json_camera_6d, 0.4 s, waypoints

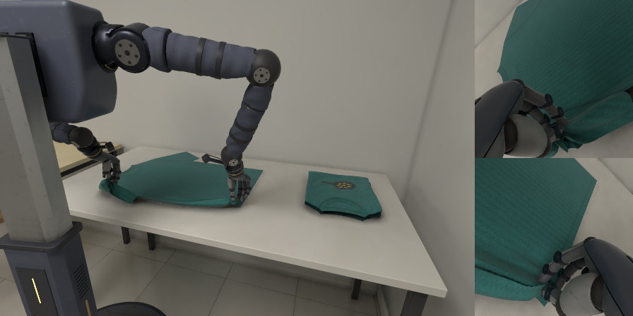R -11 157 1030, -4 97 23, 30 -21 93, 0, tips 18 43 123, 29 55 125, 5 59 125, -12 53 122, -28 55 109. L -507 92 1069, -4 96 27, -30 24 -92, 0, tips 17 -49 121, 26 -56 125, 4 -54 123, -12 -51 122, -28 -53 109. Base. Camera 539, 1 -94 -34
{"right": {"position": [-0.011, 0.157, 1.030], "rotation": [-0.954, -0.107, 0.282, 0.298, -0.205, 0.932], "gripper": 0.000, "thumb": [0.018, 0.043, 0.123], "index": [0.029, 0.055, 0.125], "middle": [0.005, 0.059, 0.125], "ring": [-0.012, 0.053, 0.122], "little": [-0.028, 0.055, 0.109]}, "left": {"position": [-0.507, 0.092, 1.069], "rotation": [0.954, 0.119, -0.274, -0.296, 0.244, -0.923], "gripper": 0.000, "thumb": [0.017, -0.049, 0.121], "index": [0.026, -0.056, 0.125], "middle": [0.004, -0.054, 0.123], "ring": [-0.012, -0.051, 0.122], "little": [-0.028, -0.053, 0.109]}, "base": [0.000, 0.000, 0.000]}

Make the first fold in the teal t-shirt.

{"right": {"position": [-0.007, 0.145, 1.038], "rotation": [-0.955, -0.105, 0.279, 0.292, -0.151, 0.944], "gripper": 0.000, "thumb": [0.020, 0.074, 0.106], "index": [0.020, 0.038, 0.117], "middle": [0.005, 0.049, 0.120], "ring": [-0.012, 0.052, 0.122], "little": [-0.028, 0.054, 0.109]}, "left": {"position": [-0.497, 0.061, 1.090], "rotation": [0.954, 0.113, -0.277, -0.295, 0.205, -0.933], "gripper": 0.000, "thumb": [0.020, -0.074, 0.106], "index": [0.020, -0.038, 0.117], "middle": [0.005, -0.048, 0.121], "ring": [-0.012, -0.052, 0.122], "little": [-0.028, -0.053, 0.109]}, "base": [0.000, 0.000, 0.000]}
